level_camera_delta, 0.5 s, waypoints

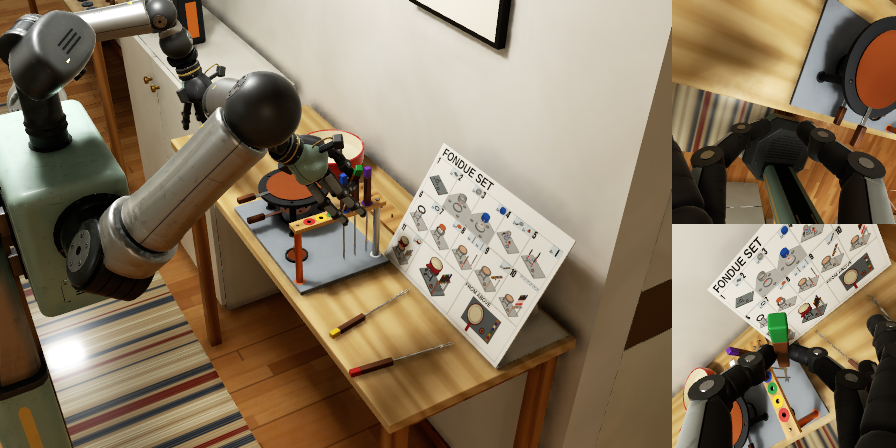R 20 792 1238, 70 63 34, 2 45 -89, 8, tips 0 -15 144, 23 78 145, 0 10 146, -23 78 145. L -306 933 1697, 32 94 -9, 67 -30 -68, 21, tips 0 20 145, 23 -103 129, 0 -19 147, -23 -102 129. Base. Camera 1135, 0 59 81, 100 1 0

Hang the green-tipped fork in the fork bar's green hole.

R456466625451455468492t500507497i500499500m500489495r500500500 L500500500500500500501t500500500i500500500m500501500r500500500 B500500500
